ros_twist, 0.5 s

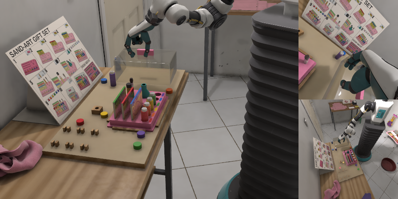R 406 -455 993, -1 0 -100, 53 -85 0, 36, tips 15 21 125, 24 72 126, 7 73 126, -10 40 66, -21 39 59. Base. Camera 1328 567 1541, -60 -64 -48, -71 70 -5

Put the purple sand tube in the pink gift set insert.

twist: {linear: {x: 0.108, y: -0.107, z: -0.027}, angular: {x: -0.01, y: 0.00, z: 0.65}}
gripper: {position: 0.037}
thumb: {thumb_x: 0.000, thumb_y: 0.000, thumb_z: 0.000}
index: {index_x: 0.000, index_y: 0.000, index_z: 0.000}
middle: {middle_x: 0.000, middle_y: 0.000, middle_z: 0.000}
ring: {ring_x: 0.000, ring_y: 0.000, ring_z: 0.000}
little: {little_x: 0.000, little_y: 0.000, little_z: 0.000}
cmd_vel: {linear: {x: 0.000, y: 0.000}, angular: {z: 0.000}}
